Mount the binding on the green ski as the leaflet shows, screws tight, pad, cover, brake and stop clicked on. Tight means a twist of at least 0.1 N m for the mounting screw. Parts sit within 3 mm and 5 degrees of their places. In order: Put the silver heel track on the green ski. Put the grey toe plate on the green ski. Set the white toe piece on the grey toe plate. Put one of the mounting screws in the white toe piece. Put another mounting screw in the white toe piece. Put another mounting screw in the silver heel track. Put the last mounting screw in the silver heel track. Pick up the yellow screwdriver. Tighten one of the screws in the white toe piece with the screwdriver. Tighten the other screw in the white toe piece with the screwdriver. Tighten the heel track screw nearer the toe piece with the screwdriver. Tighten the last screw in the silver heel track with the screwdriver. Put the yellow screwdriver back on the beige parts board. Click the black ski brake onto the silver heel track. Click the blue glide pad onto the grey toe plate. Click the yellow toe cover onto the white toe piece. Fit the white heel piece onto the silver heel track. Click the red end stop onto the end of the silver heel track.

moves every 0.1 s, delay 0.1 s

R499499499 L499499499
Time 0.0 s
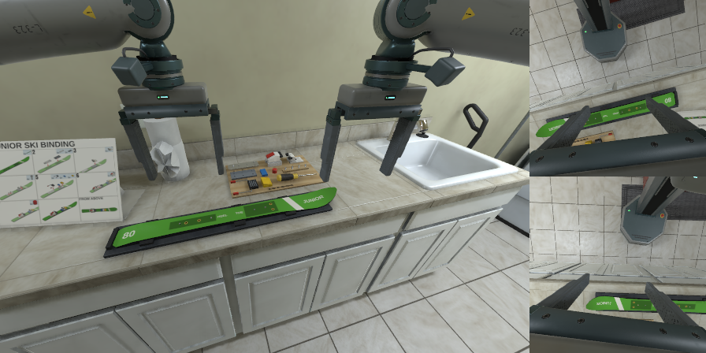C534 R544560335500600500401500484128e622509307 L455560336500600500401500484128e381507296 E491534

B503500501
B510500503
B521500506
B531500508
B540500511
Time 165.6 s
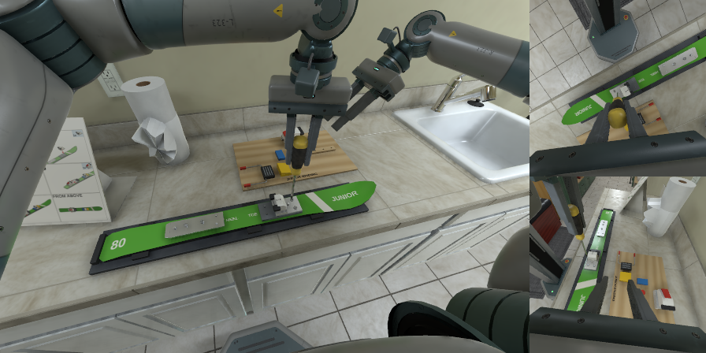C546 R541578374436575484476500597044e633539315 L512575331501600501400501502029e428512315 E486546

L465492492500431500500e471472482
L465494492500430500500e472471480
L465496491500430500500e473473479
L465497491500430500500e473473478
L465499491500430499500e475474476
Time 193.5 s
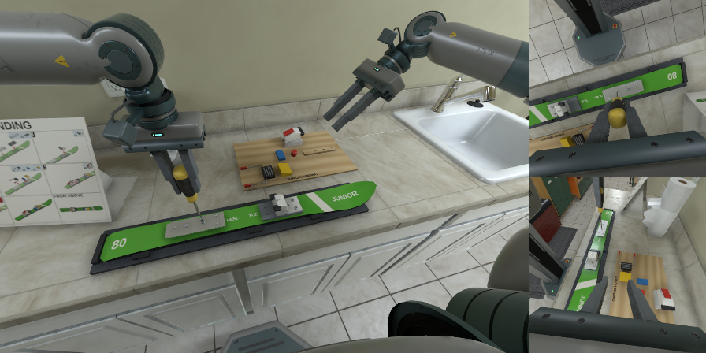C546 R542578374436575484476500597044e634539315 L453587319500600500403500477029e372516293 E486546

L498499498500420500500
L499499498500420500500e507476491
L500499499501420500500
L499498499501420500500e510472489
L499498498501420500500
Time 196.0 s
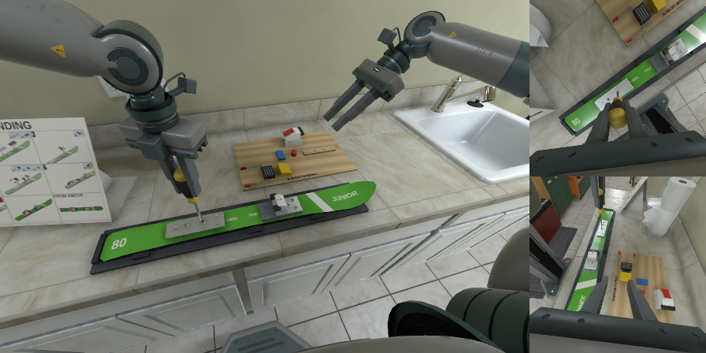C546 R542578374436575484476500597044e634539316 L452588319499600501594501466029e379494285 E486546

L499502500500581500500e487531513
L499502500500581500500
L499502500499581500500e489531512
L499502500499581499500
L499502499499581499500e492530511
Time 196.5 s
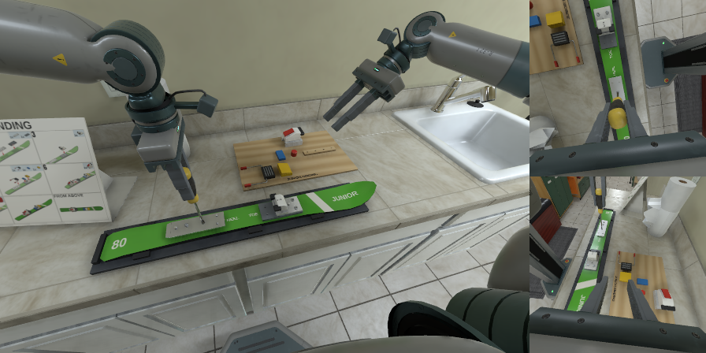C546 R542578374436575484476500597044e634539316 L452588319499600501510501401029e375505290 E486546

L499502499500581499500
L499502499500580499500e495528510
L500502499500579500500
L500502499499578500500e496525510
L500502499499578500500
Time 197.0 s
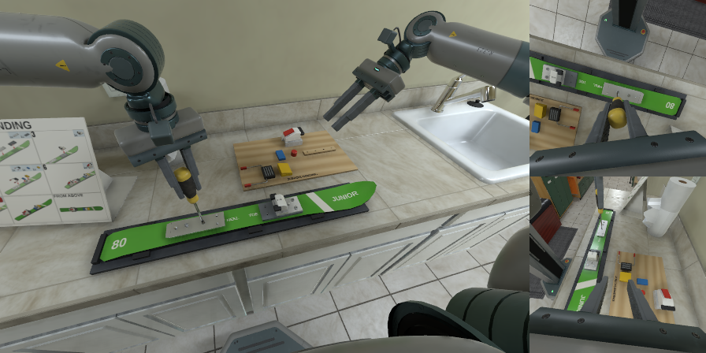C546 R542578374436575484476500597044e634539316 L453588320500600501415500447029e372515293 E486546

L499502498499578500500
L499502498499577500500e499525509
L499502498499560500500
L499502498499537500500
hold
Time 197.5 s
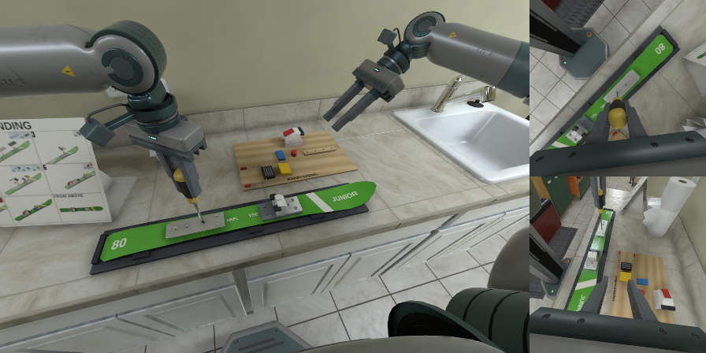C546 R542578374436575484476500597044e634539315 L453588320500600500411500546029e371523296 E486546

hold
hold
hold
L498499498
L498497498500497499500
L498495498500477499500
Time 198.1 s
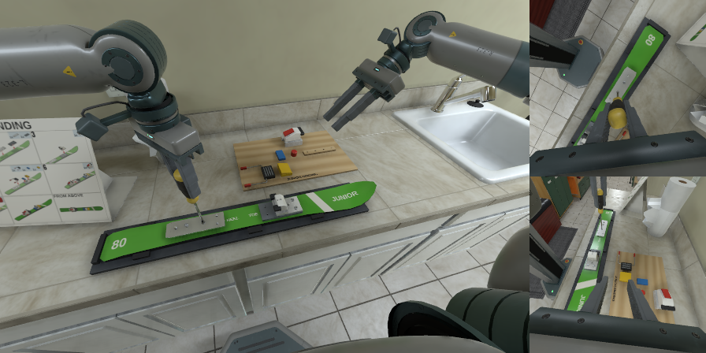C546 R542578374436575484476500597044e634539315 L453588320500600500418499558029e371525297 E486546

L499494498500453500500e501485495
L499495498499434500500e503478493
L500497499500426500500e502476492
L499498499500423499500
L498498499500421500500e502479492
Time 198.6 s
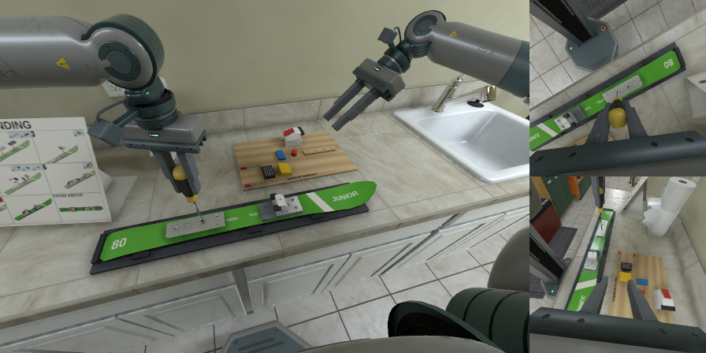C546 R542578374436575484476500597044e634539315 L453587319500600500401500511029e371519294 E486546

L498499499500420499500
L499499498500420500500e505476491
L499499498500420500500
L499499498500420500500e508474490
L499499498501420500500
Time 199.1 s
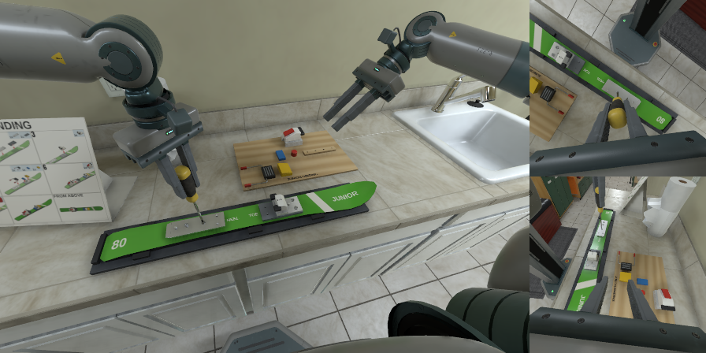C546 R542578374436575484476500597044e634539315 L452587319500600500455500411029e373509291 E486546

L499499499501420500500
L499498498501420500500e511473490
L500498498500420499500
L500498498500420500500e515470488
L500499499500420500500
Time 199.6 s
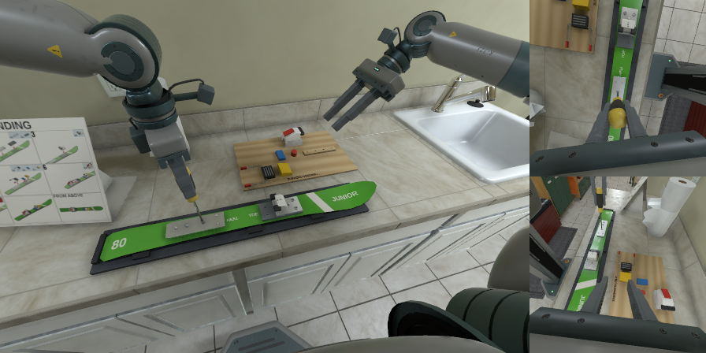C546 R542578374436575484476500597044e634539315 L452587319500600500561500421029e377499286 E486546

L499499499500420500500
L499499499501420500500e521469487
L499499498501420500500
L499499498501420500500
L500502498500420500500e531468488
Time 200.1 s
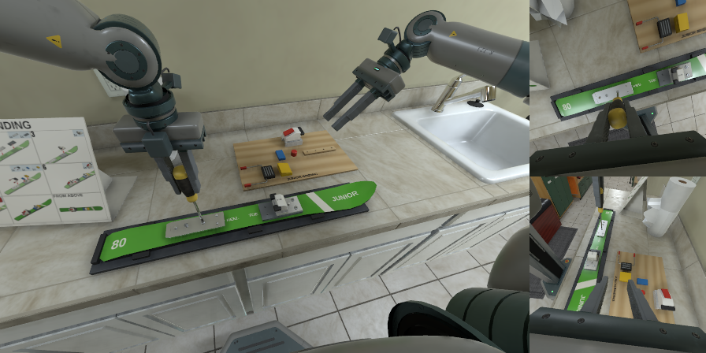C546 R542578374436575484476500597044e634539315 L453587319500600500600500510029e384486281 E486546

L500506499500425500500
L499506500500463500500
L499504499500509500500
L498502498500547500500
L498502499500565500500
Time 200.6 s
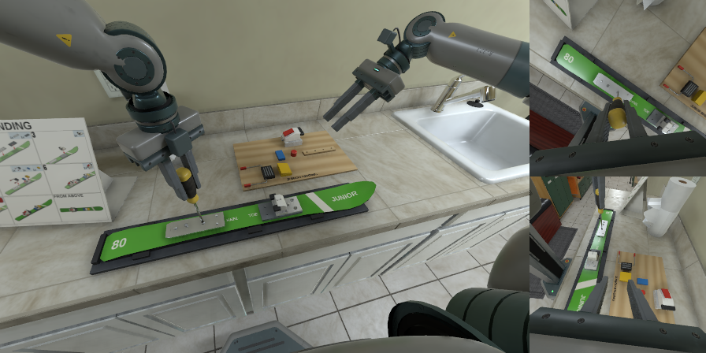C546 R542578374436575484476500597044e633539316 L452588319499600500557500582029e392477278 E486546

L498502499500570500500e474532516
L498502499500572500500
L498502499500573500500
L498502499500573500500e481531514
L498502499500573500500
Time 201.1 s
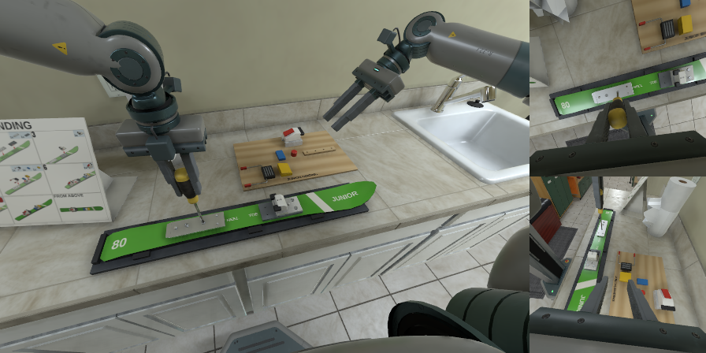C546 R542578374436575484476500597044e634539316 L453588319499600500599501513029e383489283 E486546

L498502499500573500500
L499502499500573500500e485530513
L499502500500572500500
L499502500499572499500e488528511
L499502500499572499500
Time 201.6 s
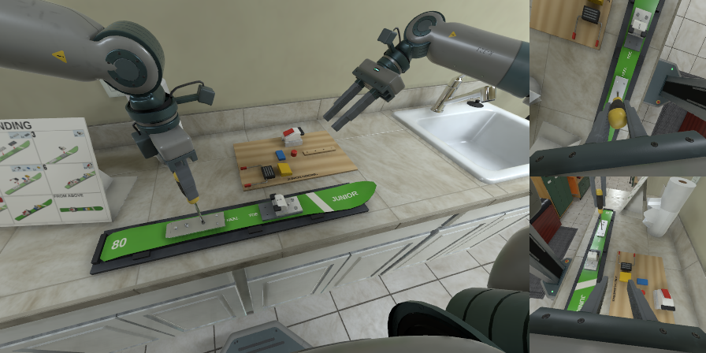C546 R542578374436575484476500597044e634539316 L453588319499600501564501424029e377499287 E486546

L499502499499573499500
L499502499500572499500e490528510
L499502499500562499500
L499502499500550499500
L499502499500540499500
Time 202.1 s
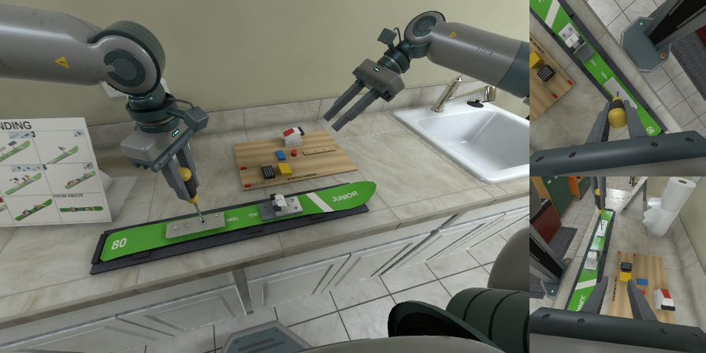C546 R542578374436575484476500597044e634539315 L452589319499600501464501407029e374508291 E486546

L499502499499535499500
L499502499499533499500e497513504
L500502499499533500500
L500502498500533500500
L500502498500534500500
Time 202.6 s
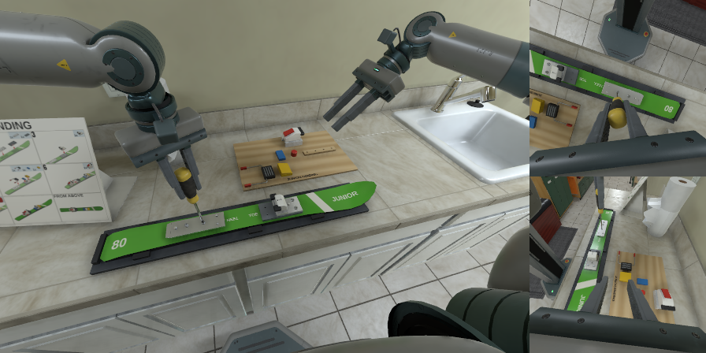C546 R542578374436575484476500597044e634539315 L452589320500600500423500436029e372513292 E486546

L499502498500533499500
L499502499499533499500
L499502499499533499500e496514504
L499502498499533499500
L499502498500533499500
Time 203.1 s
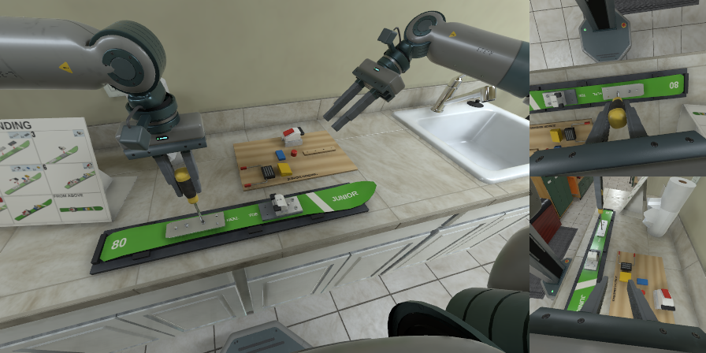C546 R542578374436575484476500597044e634539315 L453588320500600501403500476029e372517294 E486546

L499502498500533500500
L499502498499534500500
L499502498499533500500e499511504
L499502498499528500500
L499499499500500500500
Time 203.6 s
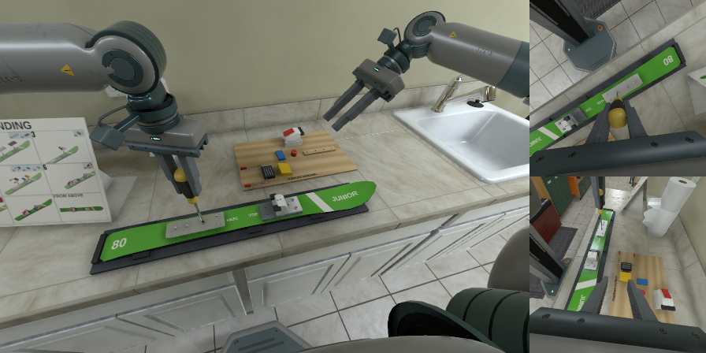C546 R542578374436575484476500597044e634539315 L453589320500600501401500516029e371521296 E486546

hold
hold
hold
hold
hold
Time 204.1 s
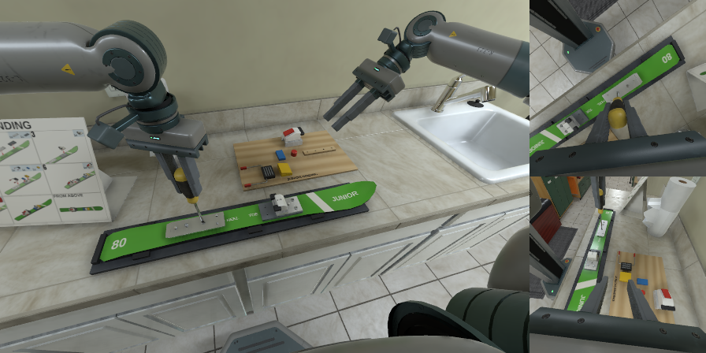C546 R542578374436575484476500597044e634539315 L453588320500600500402499520029e371521295 E486546

L499497498
L499494498
L499491498
L499488499500499500500
L498488498500492500500
L497489498500482500500
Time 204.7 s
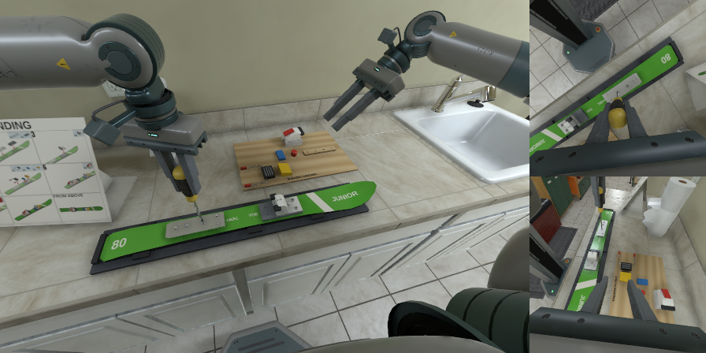C546 R542578374436575484476500597044e634539315 L453586319500600501402499520029e371520295 E486546

L496491498500465500500
L495493497500449500500e498482490
L494496497500437499500e498480488
L494497497501432499500e498478486
L493498497501430499500e499480487
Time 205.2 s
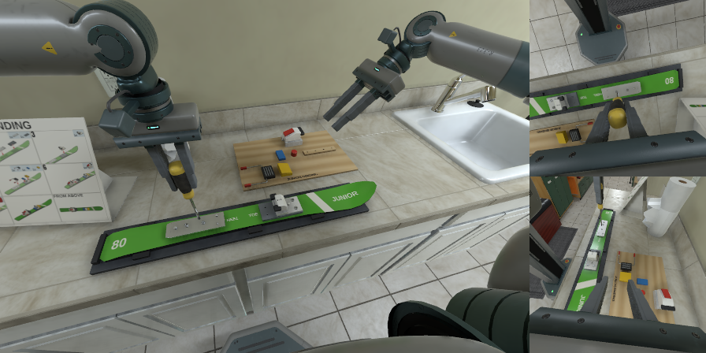C546 R542578374436575484476500597044e634539315 L451583319499600500404499471029e371514292 E486546

L493498497500430500500e500481488
L493499497500430500500e501480488
L494499497500430499500e501480487
L494500497500430499500e502480487
L493500497500430499500e502480487
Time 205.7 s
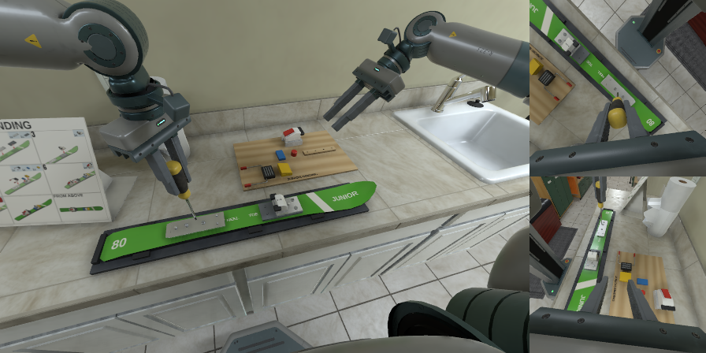C546 R542578374436575484476500597044e634539315 L449583319499600500462500408029e371505286 E486546

L493500497500430500500e504479488
L493500497500430500500e506478487
L494500497501430500500
L494500497501429500500
L494500497500429500500e509477487
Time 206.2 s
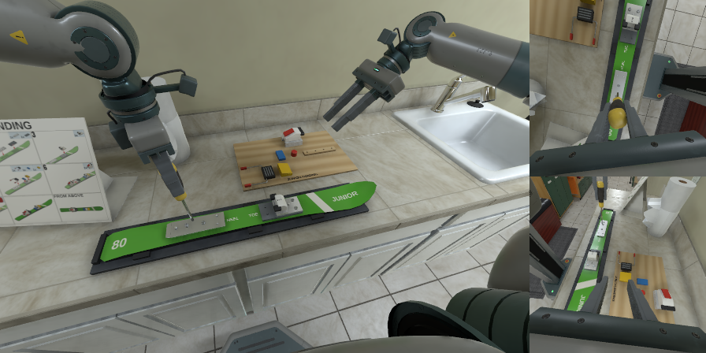C546 R542578374436575484476500597044e634539315 L447584318500600500564500423029e373496281 E486546

L493500497500429500500e511476487
L493501498500430500500e514475487
L494501497500430500500
L494501497500430500500
L494500497500430500500
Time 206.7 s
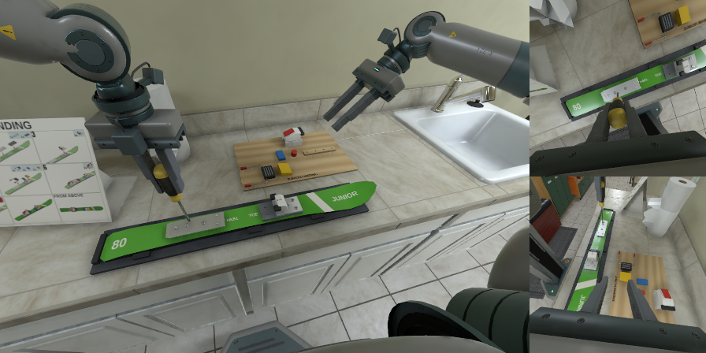C546 R542578374436575484476500597044e634539315 L444584317500600500599500511029e377486275 E486546

L494500497500434500500e511485492
L494501497500439500500e505494497
L495501498500452501500e497503501
L496501498500466500500e497504502
L497500498500481500500e498503502
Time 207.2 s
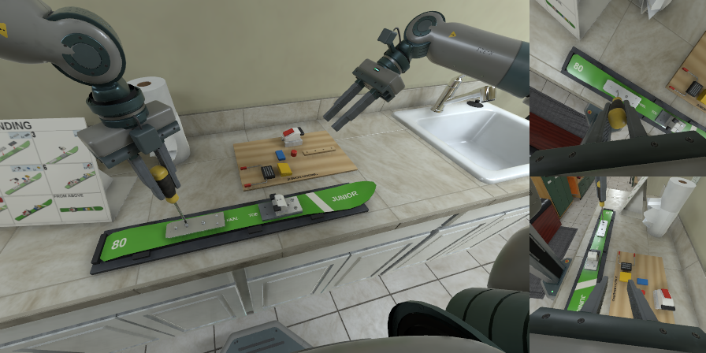C546 R542578374436575484476500597044e634539316 L442585317500600500553500585029e380481271 E486546

hold
hold
hold
hold
hold
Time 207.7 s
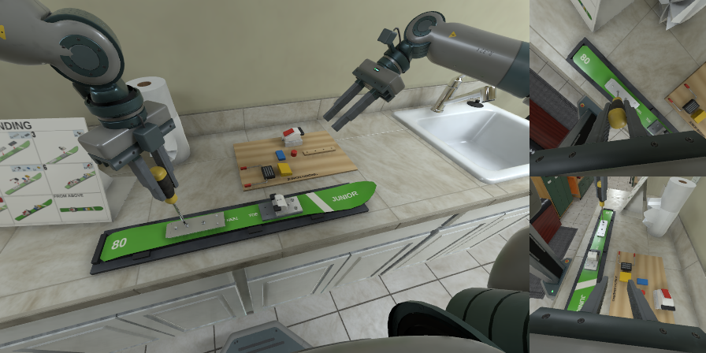C546 R542578374436575484476500597044e634539316 L442585316500600500538500592029e380481271 E486546

L500500499
L500502499500501500500
L500504499
L500506499500502500500
L499506499500504500500
L499506499500510499500
L499503499500530499500
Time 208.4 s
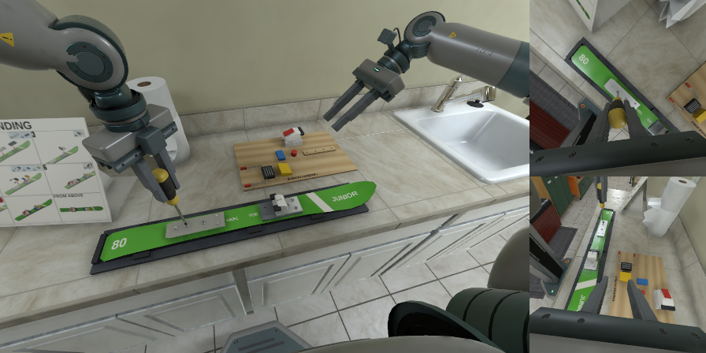C546 R542578374436575484476500597044e634539315 L442587317500600500540500591029e380482272 E486546

L499503499500552499500
L499503499500569500500e480531514
L498503499500576499500
L498503499500578499500e481532513
L498503498500579499500
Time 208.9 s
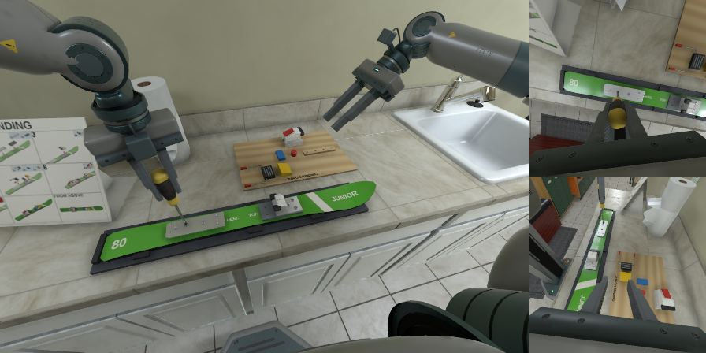C546 R542578374436575484476500597044e634539316 L442587317499600500583501556029e374490276 E486546

L498504499500579500500
L499503499500579500500e487529512
L499503499500579500500
L499503499500579500500e490527511
L499503499500580500500
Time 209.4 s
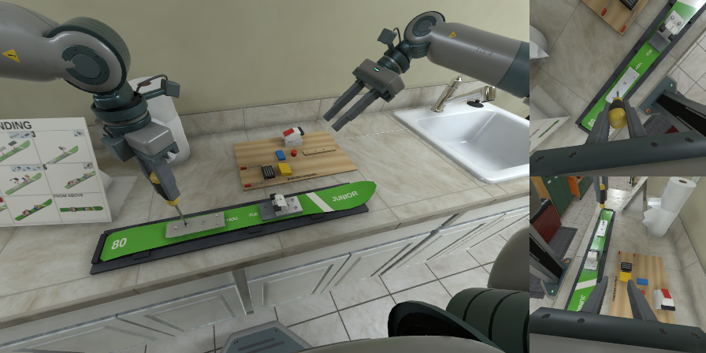C546 R542578374436575484476500597044e634539316 L442587317499600500582501442029e368501280 E486546

L498502499499580499500e491526510
L498502499499579499500
L498503499499579500500e493525509
L499503499500579500500
L499503499500579500500e495524509
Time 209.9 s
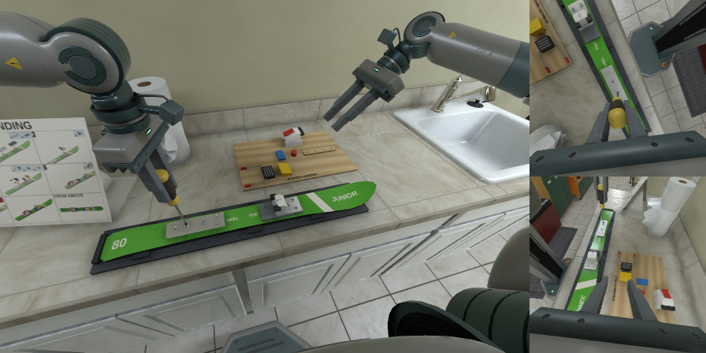C546 R542578374436575484476500597044e634539316 L442587317499600500485500401029e364511283 E486546

L499503499500579500500
L499503499500579500500e496523508
L499503499500580500500
L499502499500580500500e498523508
L500502499500579500500
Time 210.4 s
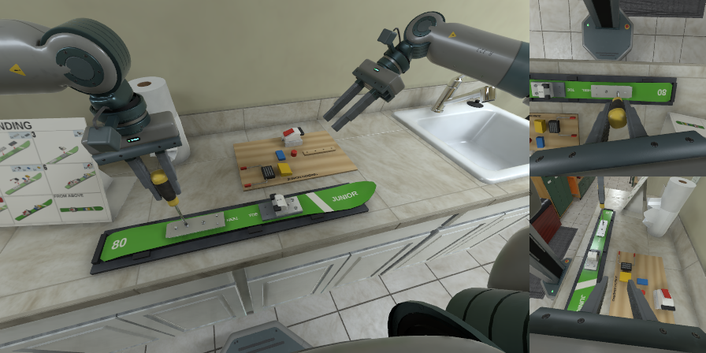C546 R542578374436575484476500597044e634539316 L442587317500600501405500469029e362519287 E486546

L500503499500575500500e498520507
L500502499500555500500
hold
L499502499
hold
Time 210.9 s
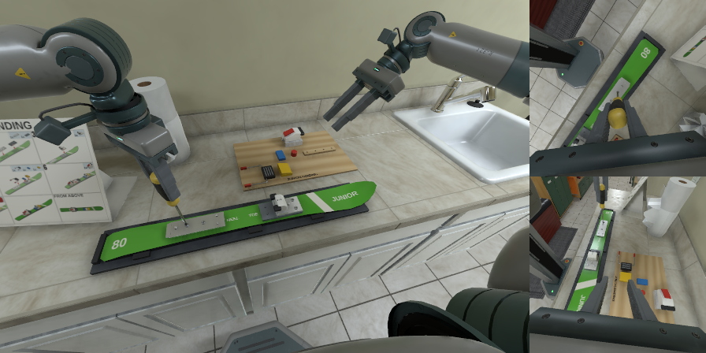C546 R542578374436575484476500597044e634539316 L442588317500600500415500553029e362526289 E486546

hold
hold
L499500499500501500500
L499497499500497500500
L499495499500477500500
L499494499500454500500e501485495
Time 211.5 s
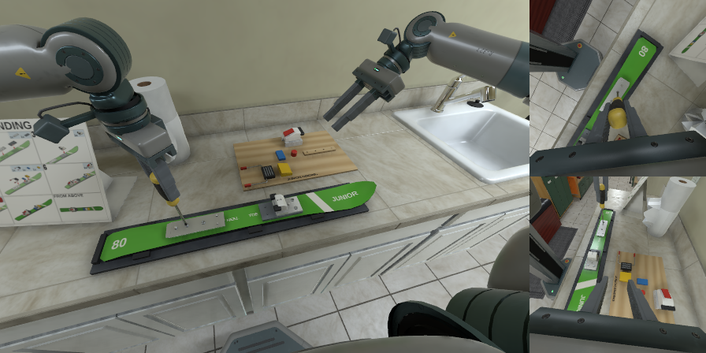C546 R542578374436575484476500597044e634539315 L442587317500600500417500556029e362526289 E486546

L499495498501435500500e501481493
L499497498501428500500e502480493
L499498498501425499500
L498499499500424499500e502481492
L498499499500424499500
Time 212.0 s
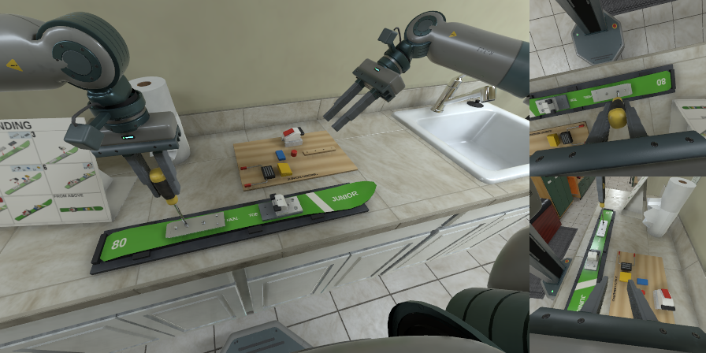C546 R542578374436575484476500597044e634539315 L442586317500600501405500470029e363519286 E486546

L499499499500424500500
L500499498500423500500e506479494
L500499498500422500500
L499499498501421500500e507477492
L499499498501421500500
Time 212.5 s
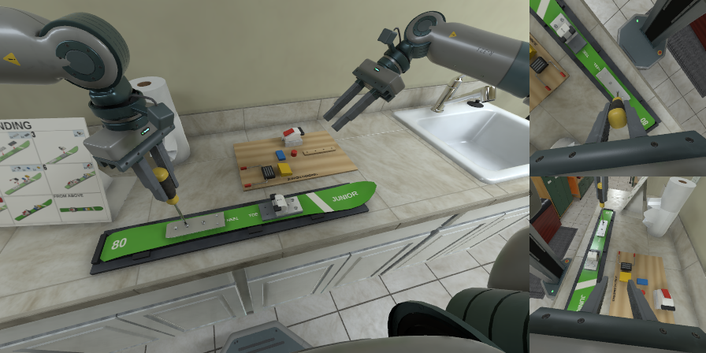C546 R542578374436575484476500597044e634539315 L442586317499600500481500402029e365511283 E486546

L499499498501420500500e508476491
L499499498500420499500
L499499498500420499500e511474490
L500499498500420499500
L500498498501420500500
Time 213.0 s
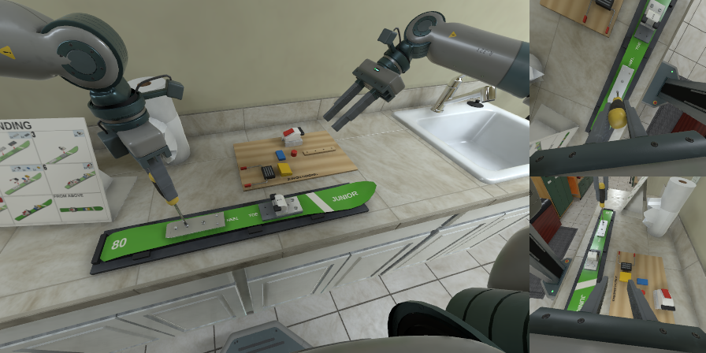C546 R542578374436575484476500597044e634539315 L442586317500600500580500440029e367501280 E486546

L500498498500420500500e517472490
L500499499500420500500
L500499499500420500500
L499501499500420500500e523471490
L499505499500421500500
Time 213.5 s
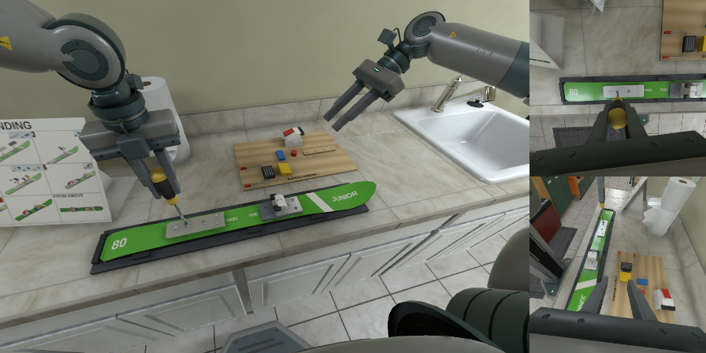C546 R542578374436575484476500597044e634539315 L442586317500600500589500546029e374489275 E486546

L499506499500451500500
L499504499500499501500
L499502499500544500500
L499502499500569500500e479530514
L498502499500578499500
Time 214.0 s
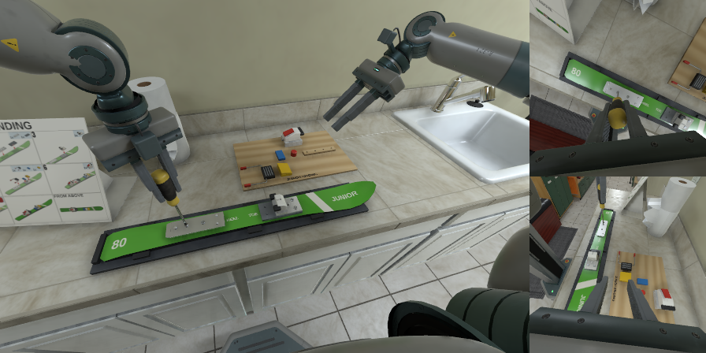C546 R542578374436575484476500597044e633539316 L442588317499600500574501567029e378484274 E486546

L498502498500580499500
L498502498500581500500e482532513
L499502499500581500500
L499502499500582500500e487529512
L498502499500582500500
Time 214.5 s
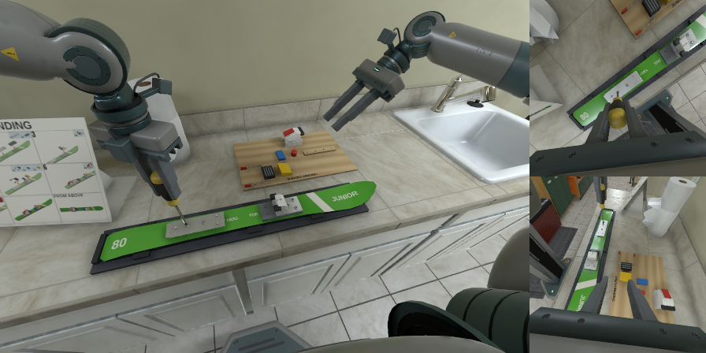C546 R542578374436575484476500597044e634539316 L442587317499600500597501475029e370496278 E486546

L498502499500581499500e487529510
L498502500500581499500
L498502500499581500500e491528511
L499502500499581500500
L499502500500581500500e493526510
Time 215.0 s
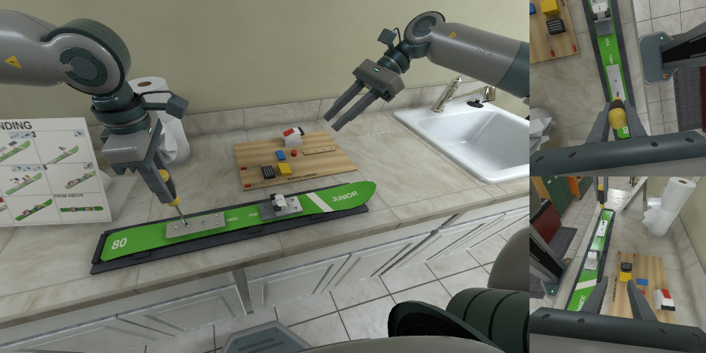C546 R542578374436575484476500597044e634539316 L442588317499600500520501402029e366507282 E486546

L499502499500580500500
L499502499500579500500e493524508
L499502499500578500500
L499502499500577500500e495523507
L499502499500577500500
